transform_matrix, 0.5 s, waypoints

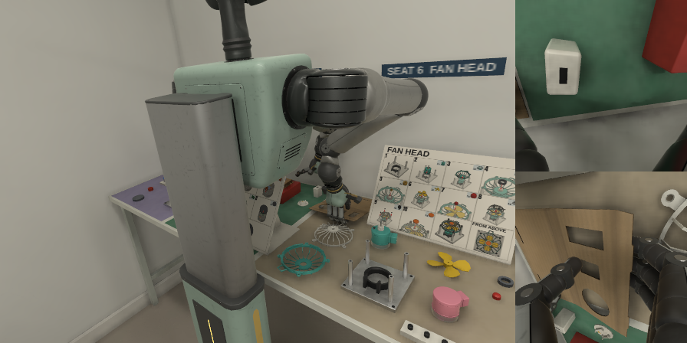R 474 -34 30, 43 0 -90, -90 0 -43, 43, tips 0 -31 145, 23 30 146, 0 30 146, -23 30 146. L 629 195 26, 0 27 -96, 1 96 27, 126, tips 0 102 125, 23 -103 128, 0 -102 129, -23 -102 129. Base. Camera -481 -543 655, 66 65 -37, 66 -74 -12
right matrix: -0.003 -0.903 0.429 0.474 -1.000 0.005 0.002 -0.034 -0.003 -0.429 -0.903 0.030; gripper: 0.043; thumb: 0.000 -0.031 0.145; index: 0.023 0.030 0.146; middle: 0.000 0.030 0.146; ring: -0.023 0.030 0.146
left matrix: -1.000 0.006 0.000 0.629 0.006 0.964 0.266 0.195 0.002 0.265 -0.964 0.026; gripper: 0.126; thumb: 0.000 0.102 0.125; index: 0.023 -0.103 0.128; middle: 0.000 -0.102 0.129; ring: -0.023 -0.102 0.129
base: 0.000 0.000 0.000

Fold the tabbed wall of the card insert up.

right matrix: 0.003 -0.871 0.492 0.471 -1.000 0.000 0.006 -0.001 -0.005 -0.492 -0.871 0.030; gripper: 0.031; thumb: 0.000 -0.027 0.145; index: 0.023 0.026 0.146; middle: 0.000 0.026 0.146; ring: -0.023 0.026 0.146
left matrix: -1.000 0.004 -0.005 0.627 0.002 0.955 0.297 0.196 0.006 0.297 -0.955 0.021; thumb: 0.000 0.103 0.125; index: 0.023 -0.102 0.129; middle: 0.000 -0.103 0.129; ring: -0.023 -0.103 0.128
